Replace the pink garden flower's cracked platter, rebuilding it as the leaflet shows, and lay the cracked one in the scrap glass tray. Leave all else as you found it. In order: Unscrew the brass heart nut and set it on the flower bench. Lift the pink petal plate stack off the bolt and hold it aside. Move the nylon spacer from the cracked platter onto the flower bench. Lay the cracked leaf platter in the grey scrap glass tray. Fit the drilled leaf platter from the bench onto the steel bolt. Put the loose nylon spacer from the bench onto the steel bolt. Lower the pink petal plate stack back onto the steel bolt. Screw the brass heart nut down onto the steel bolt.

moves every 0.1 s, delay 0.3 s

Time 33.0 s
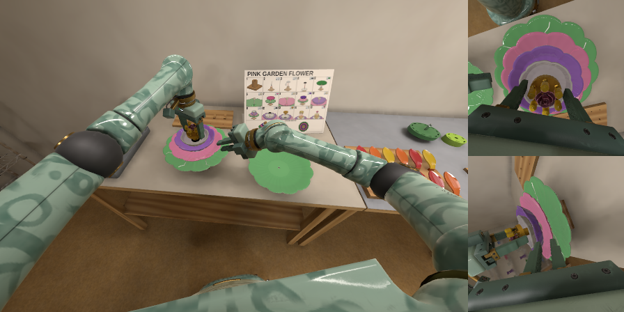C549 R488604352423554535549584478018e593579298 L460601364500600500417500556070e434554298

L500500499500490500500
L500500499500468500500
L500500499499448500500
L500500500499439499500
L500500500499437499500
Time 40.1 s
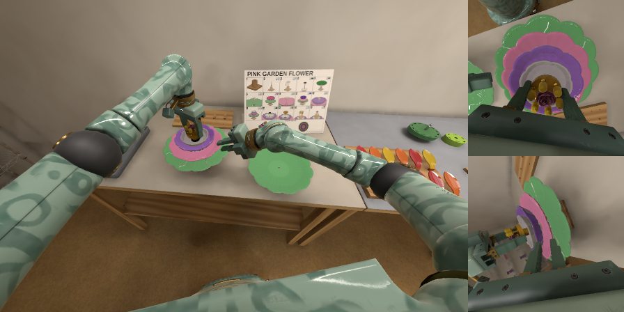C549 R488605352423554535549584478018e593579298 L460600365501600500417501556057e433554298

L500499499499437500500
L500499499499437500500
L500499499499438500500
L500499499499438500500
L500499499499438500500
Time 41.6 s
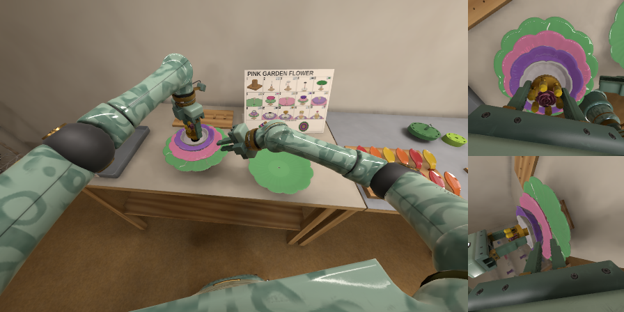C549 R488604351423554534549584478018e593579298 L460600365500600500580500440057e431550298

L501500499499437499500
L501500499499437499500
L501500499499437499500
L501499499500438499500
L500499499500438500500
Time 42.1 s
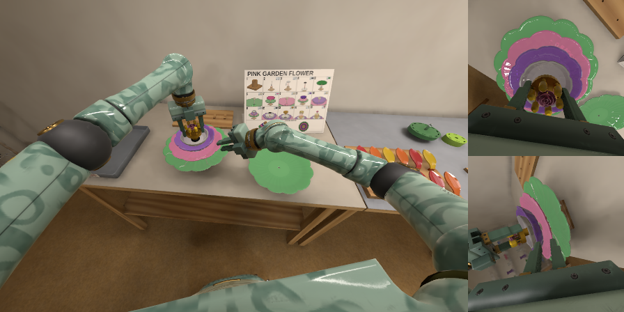C549 R488604352423554535549584478018e593579298 L459600365500600500589500546057e431549299

L500500499500447500500e498494501
L500500500500470499500
L500500500500490499500
L500500500500498500500
hold
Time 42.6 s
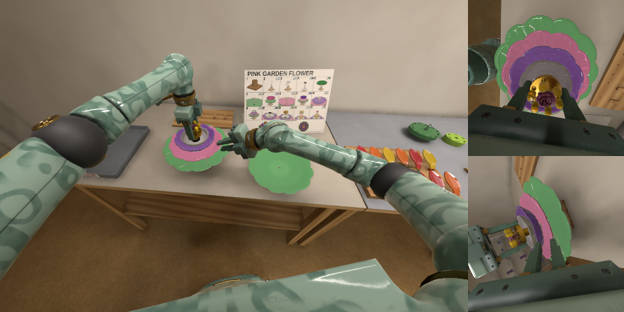C549 R488604352423554535549584478018e593579298 L460600365500600500502500600057e430547299

hold
L500500499500500500513
hold
hold
hold
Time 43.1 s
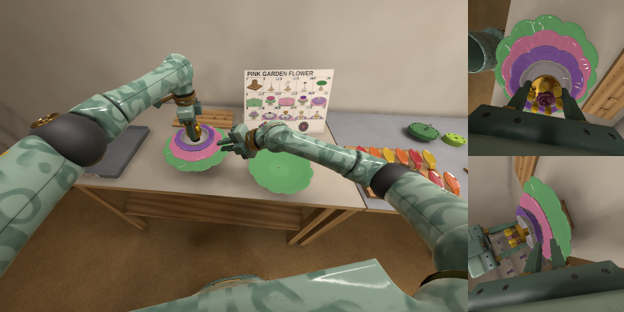C549 R488605352423554535549584478018e593579298 L460600365500600500492500600057e430546299

L500499500500510500500
L500499500501533500500
L500499499501552500500
L500499499501561500500
L500499500501562500500
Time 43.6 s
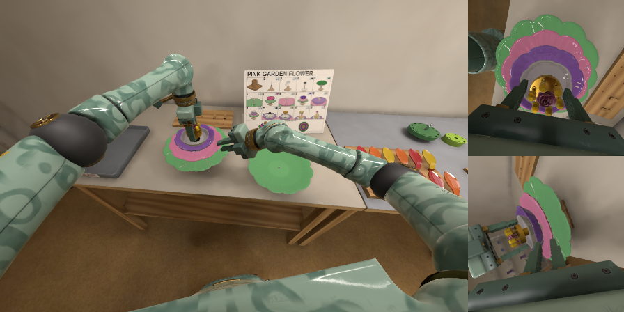C549 R488605352423554535549584478018e593579298 L460600365500600499497501600070e430546299

L500500500500563500500
L500500499500562500500
L500499499501562500500
L500499500501562500500
L500499500501563500500
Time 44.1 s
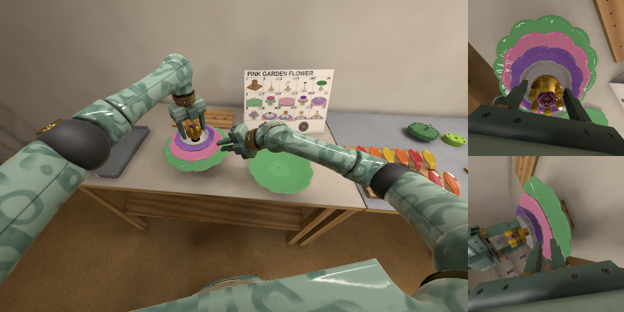C549 R488605352423554535549584478018e593579298 L460600365500600500584500554070e431549299

L500500499501563500500e500501500
L500500499501563500500
L500499500501562500500
L500499500501562500500
L500499500502562501500
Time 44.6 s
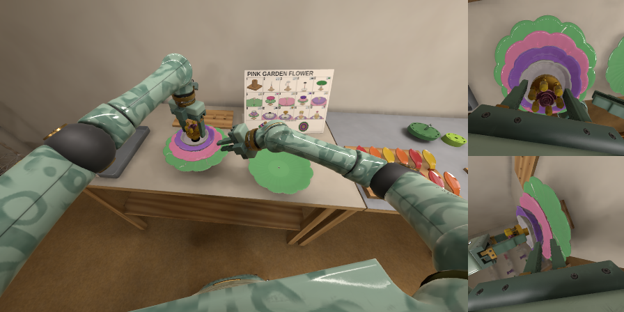C549 R488605352423554535549584478018e593579298 L459600365501600499579499438070e432551298

L500500499501563500500
L500500499501562500500
L500499499501562500500
L500499500501562500500
L500499500501563500500
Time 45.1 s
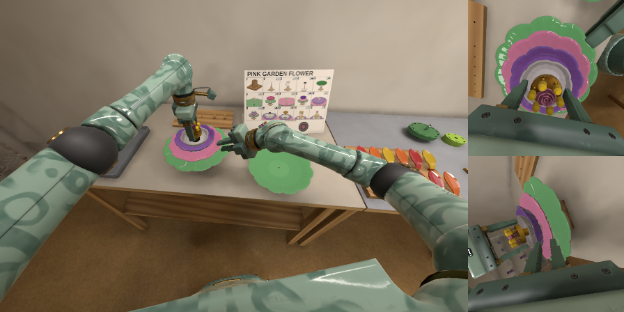C549 R488605352423554535549584478018e593579298 L459600365501600499479499402070e433553298

L501500500501563500500
L500500499502563500500e497501501
L500500499501562500500
L499499500501562500500
L500499500501553500500
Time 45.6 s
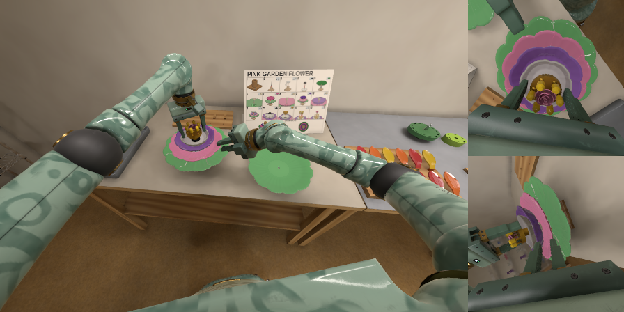C549 R488605352423554535549584478018e593579298 L460600365501600499406500466070e434554298

L500500499501530500500
hold
hold
L500499500
hold
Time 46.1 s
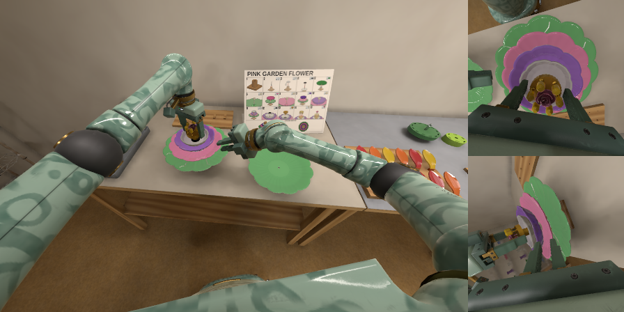C549 R488604352423554535549584478018e593579298 L460600365501600500417501556070e434554298

hold
L500499499500500500478
hold
hold
hold
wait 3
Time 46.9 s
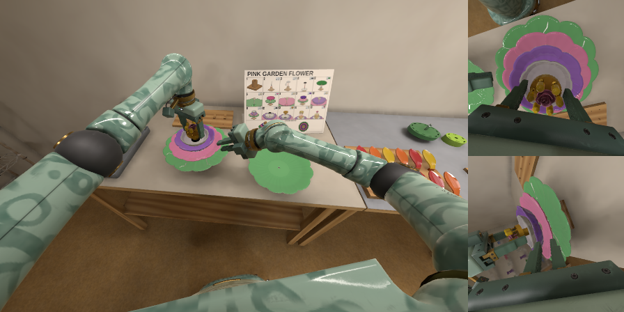C549 R488604352423554535549584478018e593579298 L460600365501600500417501556070e434554298

hold
L500500500500491500500
L500500500500468500500
L500500500499448500500
L500500500499439500500
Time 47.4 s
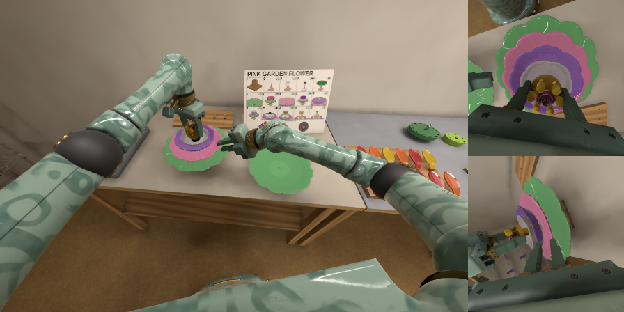C549 R488604352423554535549584478018e593579298 L460600365501600500415501552057e434554298

L500500499499438500500
L500500499499437500500
L500500499499437500500
L500500499499437500500
L500500499499438500500
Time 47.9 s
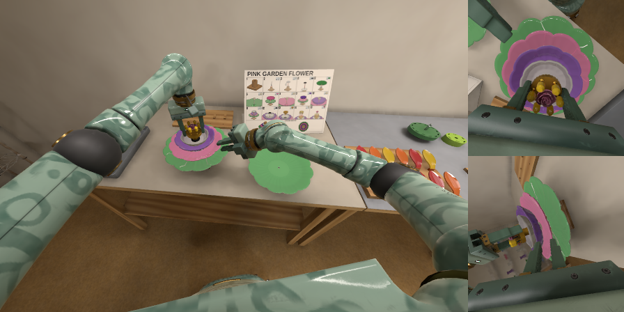C549 R488604352423554535549584478018e593579298 L460600365500600500411500453057e433553298

L500500499499438499500e497495501
L500500499499438499500
L500500499499437499500
L500500499499437500500
L500500499498437499500
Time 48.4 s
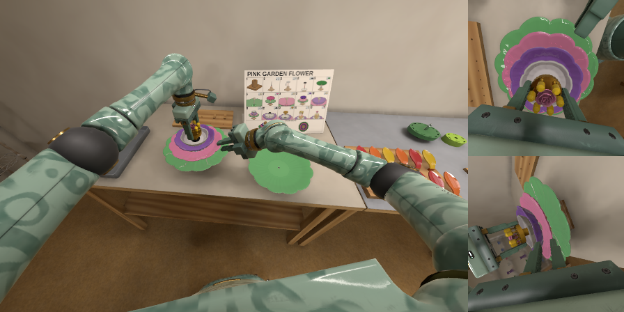C549 R488605352423554535549584478018e593579298 L460600365500600500492500400057e432553298

L500500499499438499500
L500500499499438499500
L500500499499437499500
L500500499499437499500
L501500499499438499500
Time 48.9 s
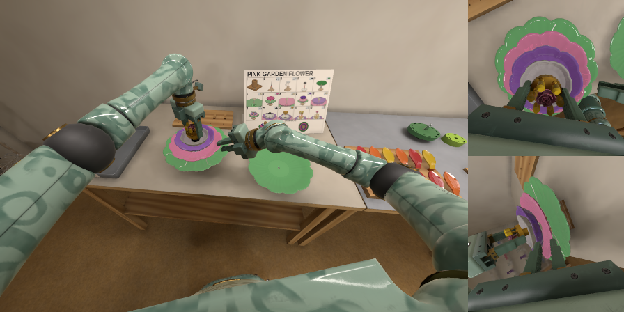C549 R488605352423554535549584478018e593579298 L460600365500600500591501459057e432551299

L501500499499438499500e498494501
L501500499499438499500
L500500499500437499500
L500500499500437499500
L500500500500438499500
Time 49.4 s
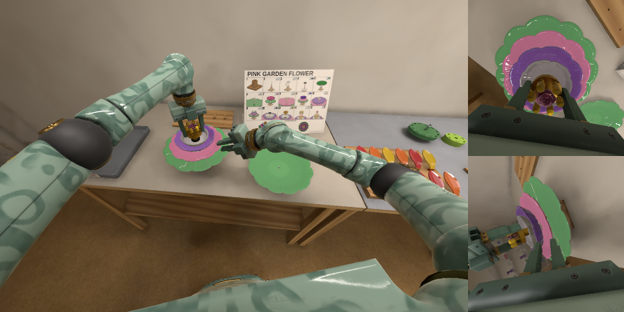C549 R488605352423554534549584478018e593579298 L460600365499600499576501564057e431548299

L500500500500447500500
L500500500500469500500
hold
hold
L500500500500500500513
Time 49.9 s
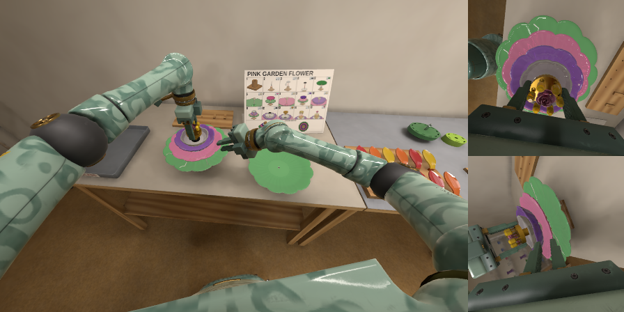C549 R488604352423554535549584478018e593579298 L460600365500600499494501600057e430546299

hold
hold
hold
L500499499501502500500
L500499499501520500500
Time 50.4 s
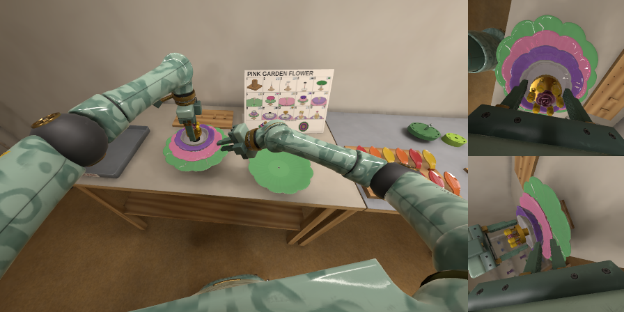C549 R488604352423554535549584478018e593579298 L460600365500600499492501600070e431546299

L500499499501544500500
L500500499500558500500
L500500500500562500500
L500499500501563500500
L500499500501563500500
L500500499501562500500
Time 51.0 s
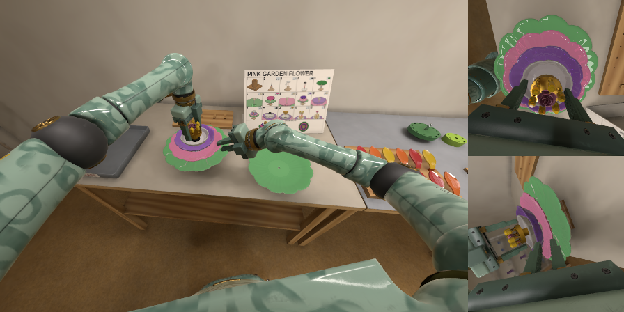C549 R488604352423554535549584478018e593579298 L459600364500600499552500585070e431548299

L501500499501562500500e501501500
L500499499501563500500
L500499500501563501500
L500500500501562501500
L500500500501562500500
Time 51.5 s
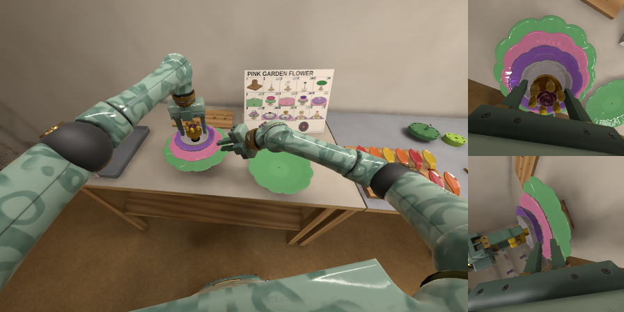C549 R488604352423554535549584478018e593579298 L460600365501600500600499501070e431550299

L500499499501563500500
L500499499501563500500
L500499499501562500500
L500500500501562501500
L500500500501563501500
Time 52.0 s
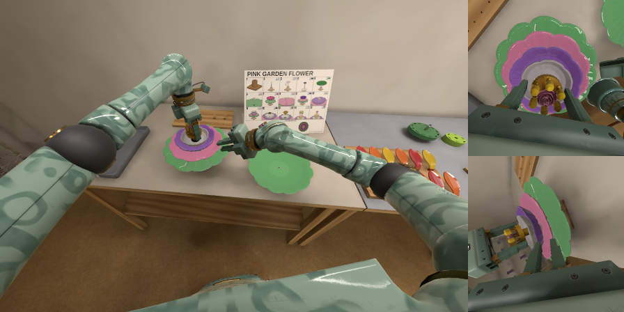C549 R488605352423554534549584478018e593579298 L460600365501600500533500406070e432552298

L500499500501562500500
L500499499501562500500
L500500499501562500500
L500500500501562500500e499500500
L500499500501563500500
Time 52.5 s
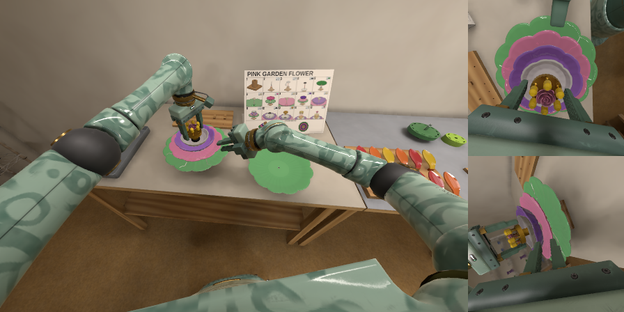C549 R488605352423554535549584478018e593579298 L460600365500600500439500421070e433553298

L500499500501563500500
L500499499501561500500
L500500499501542500500
L500500500501518500500
hold
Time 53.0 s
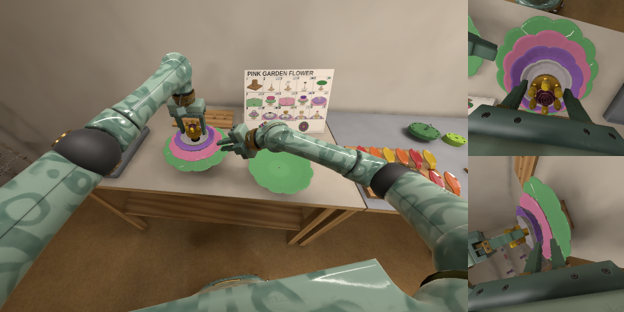C549 R488604352423554534549584478018e593579298 L460600365501600499402501521070e434553298

L500499499500500500500
hold
hold
L500500500500500500478
hold
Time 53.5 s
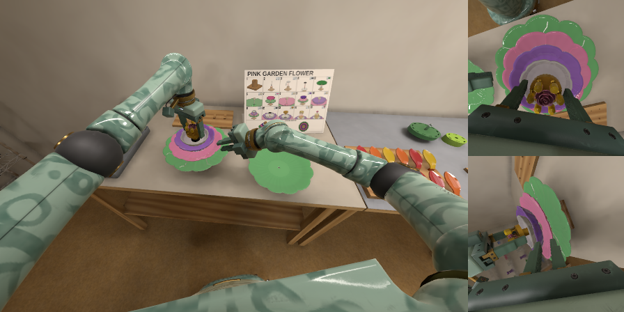C549 R488604352423554535549584478018e593579298 L460600365501600500417501556070e434554298

L500499500
hold
L500499499500498500500
L500499499500479500500
L500499499500456500500
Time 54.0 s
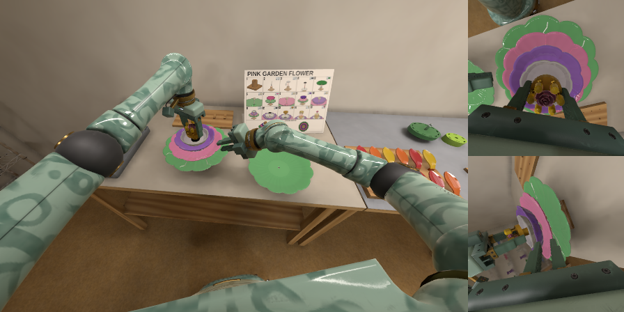C549 R488604352423554535549584478018e593579298 L460600365501600500417501556057e434554298

L500499500499442500500
L500499500499438500500
L500499499499438500500
L500499499499438500500
L500499499499437499500e497494501
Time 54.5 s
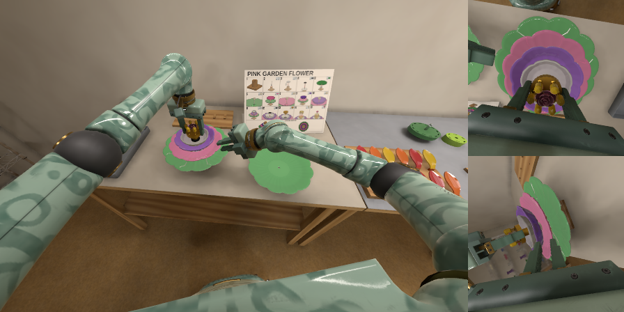C549 R488604352423554535549584478018e593579298 L460600365500600500400500507057e434554298

L500499499499437499500
L500499499499438500500
L500499499499438500500
L500499499499437500500
L500499499499437499500
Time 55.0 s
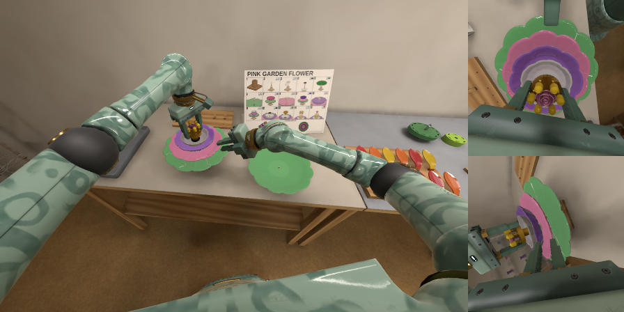C549 R488605352423554535549584478018e593579298 L460600365500600500460500408057e432552298

L500499499499438499500
L500499499499438499500
L500499499499437499500
L500499499499437499500
L501499499499438499500
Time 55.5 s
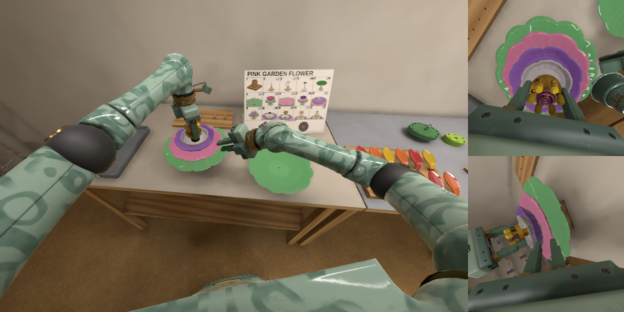C549 R488605352423554535549584478018e593579298 L460600365500600500565500424057e432551298

L501499499499438499500
L501499499499437499500
L501499499500437499500
L500499499500437499500e494494500
L500499499500438499500
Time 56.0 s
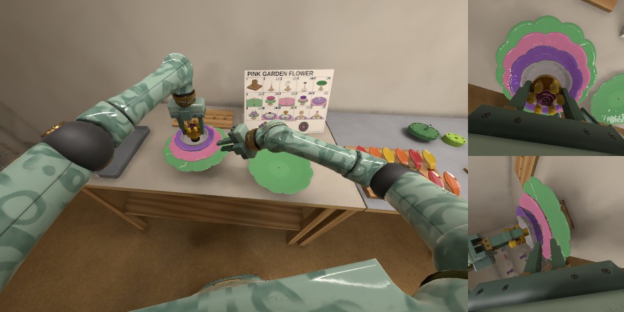C549 R488605352423554535549584478018e593579298 L460600365499600500599501514057e432549299

L500499500500438499500
L500499500500439500500
L500497499500458500500
L500495499500482500500
L500495499
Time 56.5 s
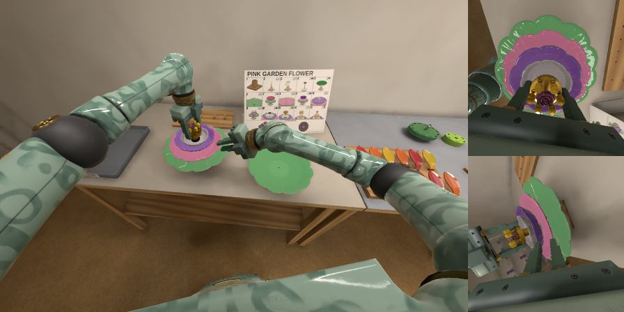C549 R488605352423554535549584478018e593579298 L460600365500600500530500595057e430547299

hold
L500498500500500500500
L500498500
hold
L500498499500500500505
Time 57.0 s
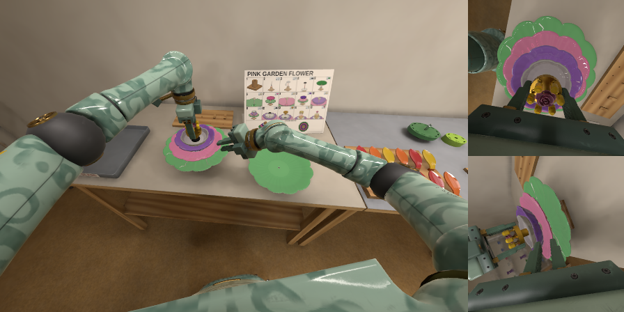C549 R488605352423554535549584478018e593579298 L460599364500600500493500600057e430546299

L500496499
L500492499
L500484499
L500476499
L495473499500501500500
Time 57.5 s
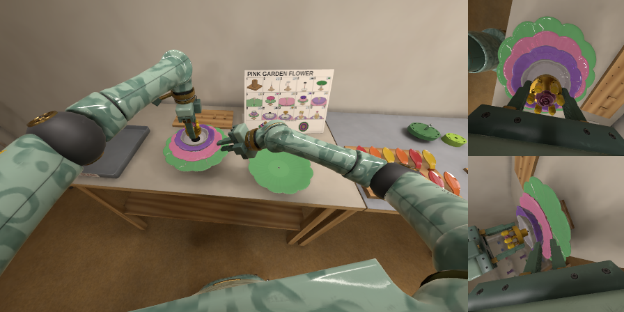C549 R488605352423554535549584478018e593579298 L460597365500600500493500600057e430545299

L489475498500503500500
L475483496500505500500
L462493494500508500500
L450505493500510500500
L445514492500512500500
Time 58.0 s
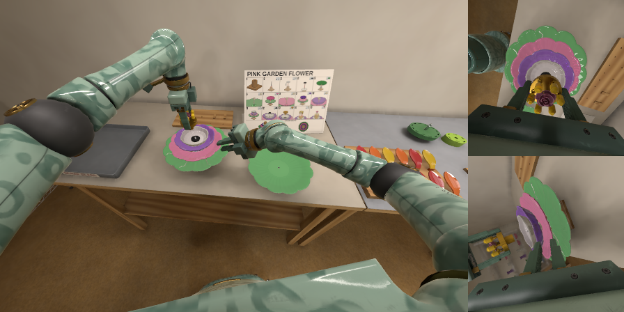C549 R488605352423554534549584478018e592579298 L457587364500600500495500600057e428540299

L444523492500512500500
L447530493500511500500
L450536494500510500500
L454539494500510500500
L457542494500509500500
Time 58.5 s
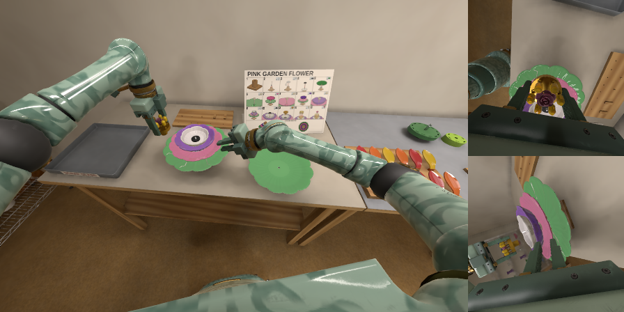C549 R488605352423554534549584478018e593579298 L430593361500600500515500599057e409545294

L459544494501508500500
L466543495501507500500
L473540496501506501500
L485533498
L494526500500502500500
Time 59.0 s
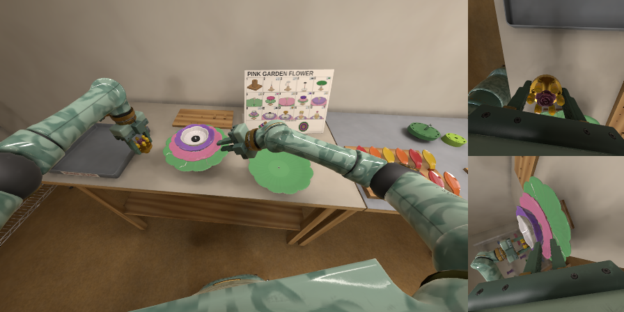C549 R488605352423554535550584478018e593579298 L405617357501600499532500595057e399559286

L499518501
L500511500
L501504499
hold
hold
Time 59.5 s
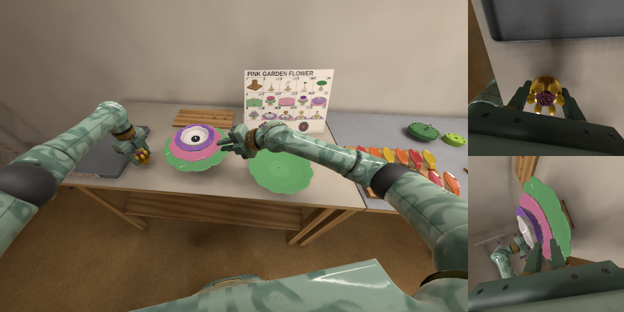C549 R488605352423554535549584478018e593579298 L401630357501600499536501593057e402563286

hold
hold
hold
L501498500
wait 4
L500500500
L500501500
L500502500
L500503499
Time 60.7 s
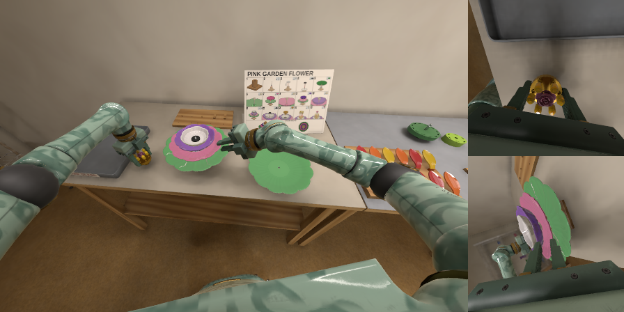C549 R488605352423554535549584478018e593579298 L401631357501600499536500593057e402564286

L500504499
L501504499
L501504500
L501504500
L500499499
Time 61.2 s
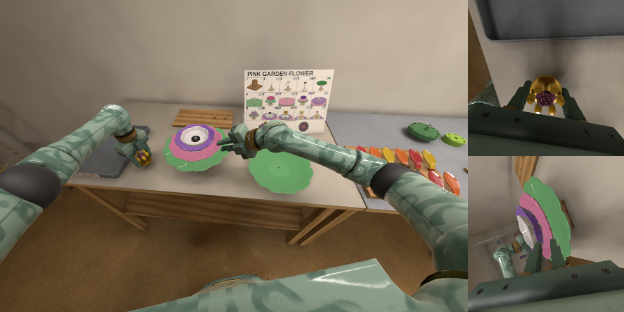C549 R488605352423554535549584478018e593579298 L401633357500600499536500593057e403565286

hold
hold
hold
hold
hold
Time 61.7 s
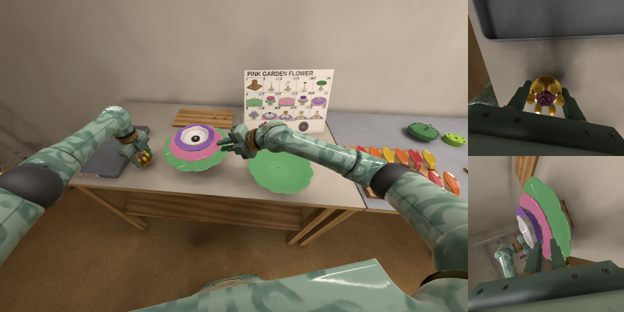C549 R488605352423554534549584478018e593579298 L401634357500600499536500593057e403565286

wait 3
R501502502500498500500 L500499500500500500519
R501506505500496500500
R501510508500494500500 L500498500
R500512510500494500496 L500497500
R498511510501495500500 L500490499
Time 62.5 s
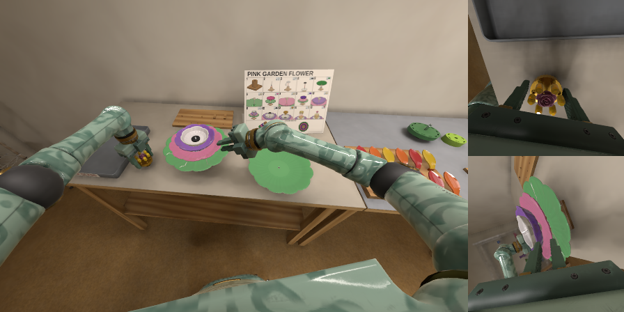C549 R488605352423554533550584478018e593579298 L401634357500600499536500593076e404565286

R494510508501497501500 L500482499
R490509505500498500500 L500472499
R488509503 L499466499
R488508503500500500500 L500465499
R488508504 L500468499
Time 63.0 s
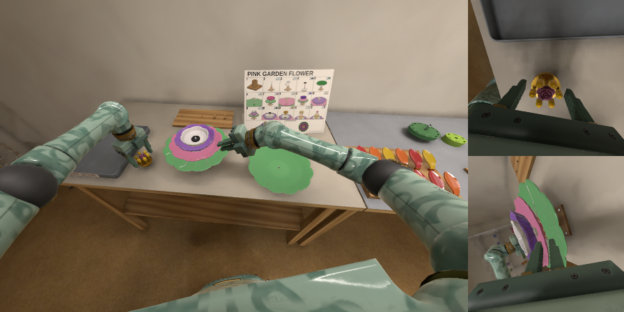C549 R486612357420554526551584483014e588579301 L401627357500600500535500594076e401562286

R490506503 L501476499500500500500
R493504502 L500485499
L500493499
R499500500
hold
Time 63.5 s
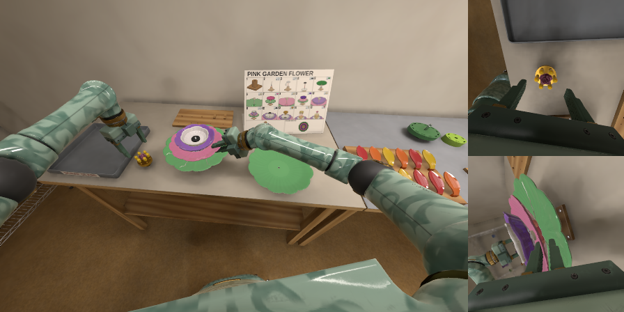C549 R481615359420554526551584483014e582581302 L401613357500600500535500594076e397558285

L500500500
R500500499500500500486
hold
hold
hold
hold
